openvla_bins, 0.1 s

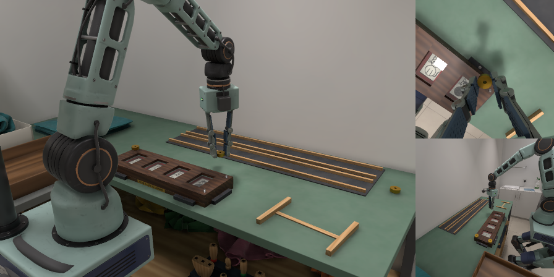R 36 30 1082, 3 93 37, 95 -14 27, 26. Base. Camera 512, -3 -94 -35

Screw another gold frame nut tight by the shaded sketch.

131 132 122 128 124 126 31 128 128 128
